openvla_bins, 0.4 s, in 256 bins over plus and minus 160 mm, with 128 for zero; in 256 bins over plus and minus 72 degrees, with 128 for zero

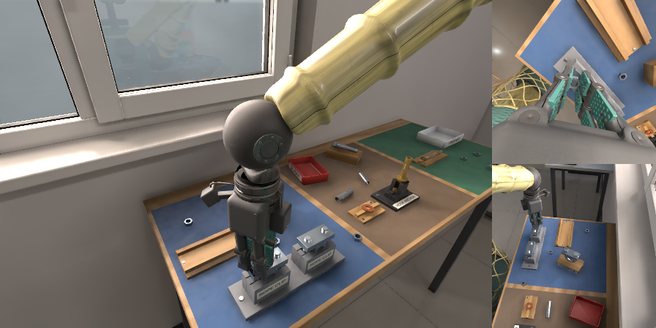R 17 162 437, 1 86 51, 49 -45 75, 15. Camera 465, -1 -86 -51

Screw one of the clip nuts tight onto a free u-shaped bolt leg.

128 128 128 129 206 173 22
